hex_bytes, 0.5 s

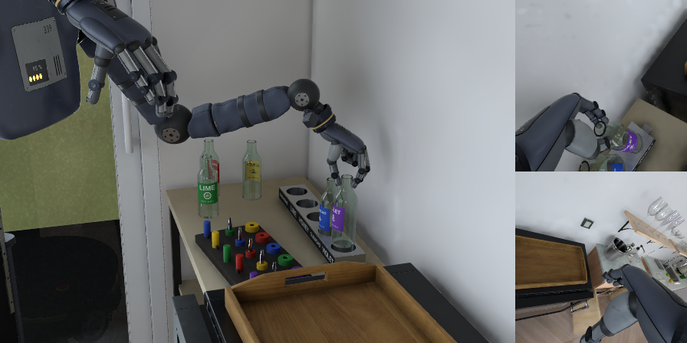R -168 254 913, 0 100 0, 93 0 -36, 96, tips 15 -12 123, 21 106 124, 4 106 125, -13 107 122, -28 104 102. L 204 612 1513, 0 100 0, -99 0 10, 20, tips 15 -29 124, 24 -63 125, 6 -64 125, -10 -42 56, -22 -42 51. Base. Camera 819, 0 36 93, 100 0 0

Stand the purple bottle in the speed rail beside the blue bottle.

8008008008008008000008008008008008008008008008008008008008008008007FE7F88A0802800829F2A800800800800800800800800800800800800800800800800800800
